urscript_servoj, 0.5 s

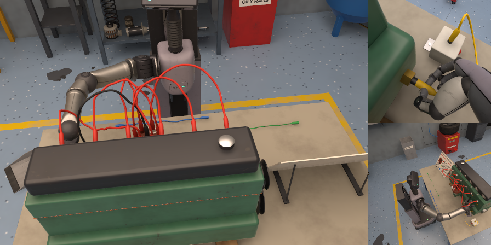R joints 114 61 68 64 -90 -75 108, 598 -420 77, 43 44 -78, -3 -86 -50, 3, tips 18 26 90, 16 46 92, 6 38 53, -8 36 47. Torso joints 527. Base. Camera 1334 -49 1102, -69 4 -72, 9 100 -4
servoj([1.9851, 1.0622, 1.1886, 1.1224, -1.5697, -1.3078, 1.8909])
rq_move(244)
set_thumb([0.018, 0.026, 0.090])
set_index([0.016, 0.046, 0.092])
set_middle([0.006, 0.038, 0.053])
set_ring([-0.008, 0.036, 0.047])
set_torso([0.527])
set_base([0.000, 0.000, 0.0000])

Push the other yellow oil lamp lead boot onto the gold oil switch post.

servoj([1.9847, 1.0603, 1.1889, 1.1184, -1.5683, -1.3105, 1.8900])
rq_move(197)
set_thumb([0.015, 0.018, 0.090])
set_index([0.015, 0.059, 0.091])
set_middle([0.006, 0.038, 0.058])
set_ring([-0.008, 0.035, 0.051])
set_base([0.000, 0.000, 0.0002])
